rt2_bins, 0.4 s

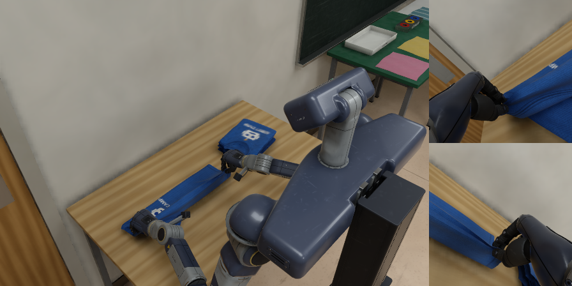R 583 -208 79, 42 0 -91, 91 0 42, 0, tips 15 36 125, 22 50 126, 6 52 126, -12 47 122, -28 49 110. L 590 215 79, 42 0 -91, -91 0 -42, 0, tips 15 -38 126, 19 -53 126, 4 -52 126, -12 -47 122, -28 -49 110. Base. Camera -256 646 1244, 55 -52 -65, -70 -71 -3

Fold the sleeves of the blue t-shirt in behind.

0 118 128 114 128 121 128 255 128 128 128 128 128 128 128 128 128 128 128 128 128 128 128 118 129 115 129 120 128 255 128 128 128 128 128 128 128 128 128 128 128 128 128 128 128 128 128 128
